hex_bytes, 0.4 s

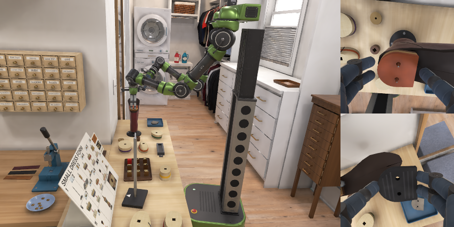R -197 454 1859, -51 86 1, 15 8 99, 52, tips 0 -35 145, 12 34 146, -12 34 146. L -236 538 1653, 0 100 0, -10 0 100, 67, tips 0 43 145, 12 -41 147, -12 -41 147. Base. Camera 770, 2 33 94, 100 -5 0

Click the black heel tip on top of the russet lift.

800800800800800800B558008008008008008008008008007EA7E673F7D087280075C800800800800800800800800800800800800
